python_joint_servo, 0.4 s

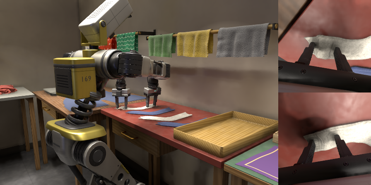R joints 81 -8 -95 42 -89 72 -29, 540 84 776, 4 17 -98, -98 20 0, 50. L joints 75 53 -92 116 -104 82 -93, 379 199 774, 0 0 -100, 38 -92 0, 50. Torso joints 324. Base. Camera -580 -852 1130, 72 67 -18, 68 -73 -2
right.servo_j([1.407, -0.147, -1.658, 0.727, -1.550, 1.252, -0.502])
right.gripper.move(0.050)
left.servo_j([1.316, 0.924, -1.603, 2.027, -1.813, 1.426, -1.627])
left.gripper.move(0.050)
torso.move(0.324)
base.move(0.000, 0.000, 0.000)

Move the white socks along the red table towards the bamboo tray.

right.servo_j([1.404, -0.135, -1.663, 0.762, -1.555, 1.246, -0.476])
right.gripper.move(0.037)
left.servo_j([1.314, 0.906, -1.604, 2.018, -1.819, 1.425, -1.616])
left.gripper.move(0.038)
